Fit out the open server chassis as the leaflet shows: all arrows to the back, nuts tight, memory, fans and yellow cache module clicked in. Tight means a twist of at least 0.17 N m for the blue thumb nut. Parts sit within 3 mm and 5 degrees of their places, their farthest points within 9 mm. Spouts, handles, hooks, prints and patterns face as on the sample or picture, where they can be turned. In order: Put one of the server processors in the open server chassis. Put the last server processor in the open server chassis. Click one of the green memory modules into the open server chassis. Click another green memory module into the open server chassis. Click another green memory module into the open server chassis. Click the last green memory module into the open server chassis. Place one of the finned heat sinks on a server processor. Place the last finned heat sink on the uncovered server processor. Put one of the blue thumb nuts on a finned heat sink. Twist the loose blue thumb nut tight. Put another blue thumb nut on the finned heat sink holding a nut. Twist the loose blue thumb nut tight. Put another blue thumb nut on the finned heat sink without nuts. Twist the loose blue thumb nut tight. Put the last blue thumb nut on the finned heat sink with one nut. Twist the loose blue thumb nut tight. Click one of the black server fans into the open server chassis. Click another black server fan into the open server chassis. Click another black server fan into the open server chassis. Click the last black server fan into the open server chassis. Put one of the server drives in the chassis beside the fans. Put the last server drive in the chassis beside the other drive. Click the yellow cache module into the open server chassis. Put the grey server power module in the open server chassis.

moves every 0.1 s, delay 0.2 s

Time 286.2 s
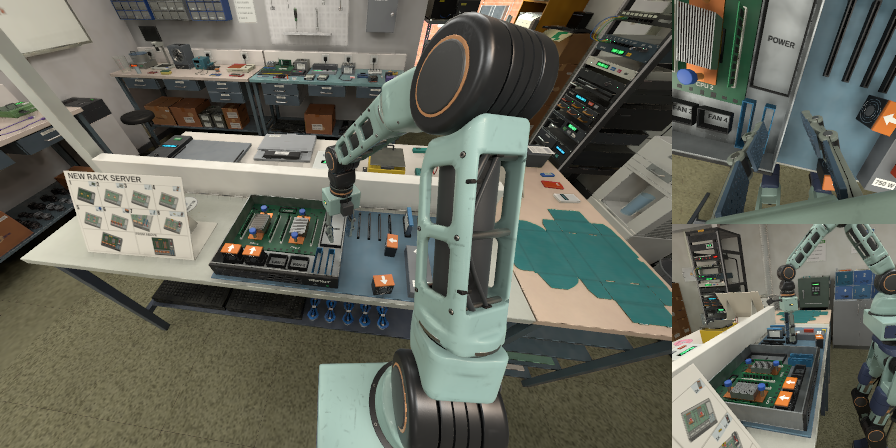C547 R508639370499600499594501535054e534513309 E499547

R548500505500519500500
R548501504500520500500
R547502504500519499500
R544504504500518499500
R539506504500515499500
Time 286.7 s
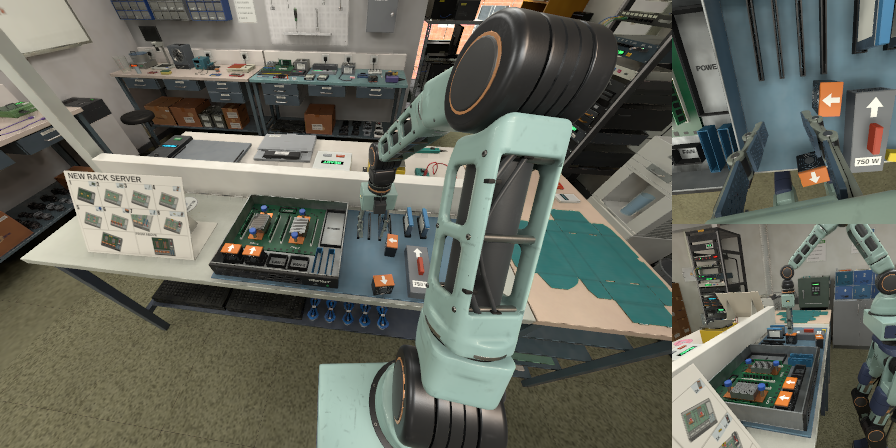C547 R534639372499600500600501499054e542512306 E499547

R534508504500510500500
R524509503500505500500
R513508501
R506506501
R502503500
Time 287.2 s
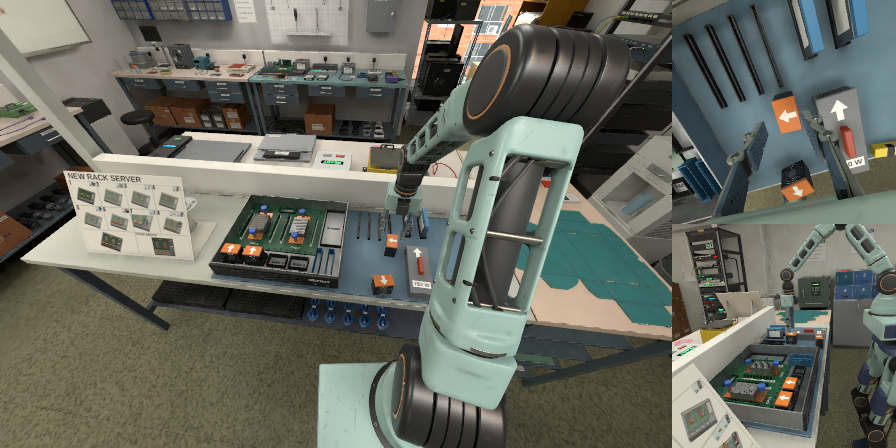C547 R552643374499600499598501479054e548515309 E499547

hold
hold
hold
R500506500
R500513500
